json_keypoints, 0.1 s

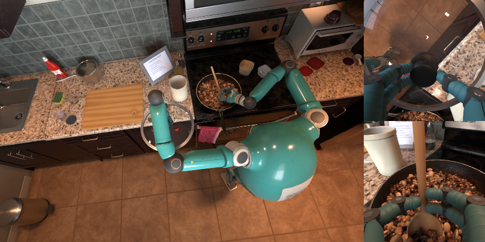R 489 82 113, 83 33 -45, 37 -93 1, 4, tips 0 -13 130, 12 9 131, -12 9 131. L 377 500 242, -1 -1 -100, 93 37 -1, 33, tips 0 26 145, 12 -24 146, -12 -24 146. Base. Camera -84 507 1124, 43 -9 -90, -37 -93 -8
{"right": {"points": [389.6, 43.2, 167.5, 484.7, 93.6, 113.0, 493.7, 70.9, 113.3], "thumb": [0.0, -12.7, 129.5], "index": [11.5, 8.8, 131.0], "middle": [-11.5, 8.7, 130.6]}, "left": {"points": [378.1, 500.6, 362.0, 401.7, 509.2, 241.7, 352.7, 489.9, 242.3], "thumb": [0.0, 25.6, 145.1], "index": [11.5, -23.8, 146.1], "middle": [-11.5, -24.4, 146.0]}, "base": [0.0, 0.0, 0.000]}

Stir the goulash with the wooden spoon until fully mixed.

{"right": {"points": [448.2, 64.0, 164.5, 545.3, 109.9, 110.1, 552.2, 91.1, 110.3], "thumb": [0.0, 4.2, 116.7], "index": [11.5, -5.7, 121.5], "middle": [-11.5, -6.2, 120.8]}, "left": {"points": [377.5, 500.1, 365.7, 394.4, 505.9, 245.5, 359.2, 492.0, 245.8], "thumb": [0.0, -3.9, 132.8], "index": [11.5, 0.0, 136.3], "middle": [-11.5, -0.5, 137.0]}, "base": [-0.1, 0.0, 0.000]}
